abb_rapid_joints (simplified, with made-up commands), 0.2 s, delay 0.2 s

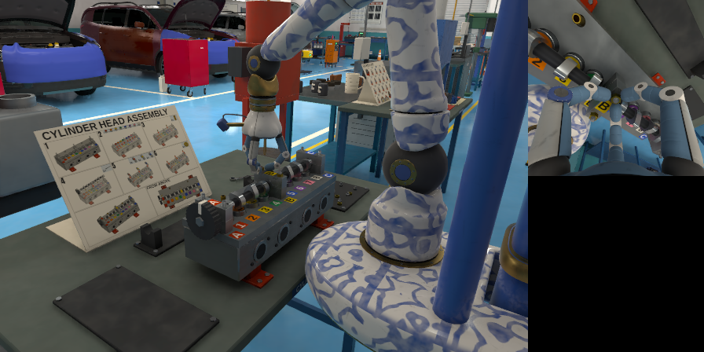R joints 7 5 6 123 -1 51 77, 404 -5 178, 0 0 -100, 22 -97 0, 17, tips 0 -17 132, 14 8 132, -14 8 132. Torso joints 511. Base. Camera -86 712 507, 52 -77 -37, -82 -57 2
MoveAbsJ [6.7,5.5,6.2,123.2,-0.9,51.2,77.1], v10, fine, tool0;
g_MoveTo 16.8;
Set_thumb [0.0,-16.8,132.0];
Set_index [14.0,8.0,131.7];
Set_middle [-14.3,7.8,131.9];
Set_torso [511.0];
Set_base [0.0,0.0,0.0];

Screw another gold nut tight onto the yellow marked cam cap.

MoveAbsJ [9.6,5.4,9.1,123.3,-1.2,51.1,25.1], v60, fine, tool0;
g_MoveTo 18.3;
Set_thumb [0.0,-17.0,132.3];
Set_index [15.0,9.0,132.7];
Set_middle [-15.2,8.2,132.3];
